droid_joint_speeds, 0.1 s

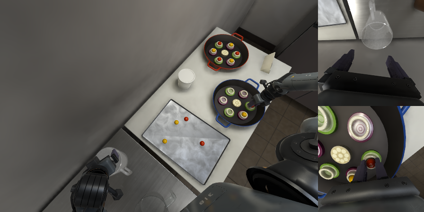R joints 38 85 -111 67 -17 17 -69, 143 -721 1044, 0 0 -100, -42 -91 0, 27. L joints -19 -9 -7 144 -49 -105 46, 335 144 1291, 42 0 -91, 0 100 0, 94. Torso joints 786. Base. Head -35 69. Camera 206 -32 1894, 30 -21 -93, -57 -82 0

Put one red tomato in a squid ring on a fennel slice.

[0.00, 0.00, 0.00, 0.00, 0.00, 0.00, 0.00, 0.64, 0.00, 0.00, 0.00, 0.00, 0.00, 0.00, 0.00, 0.00, 0.000, 0.000, 0.000, 0.00, 0.00, 0.00]
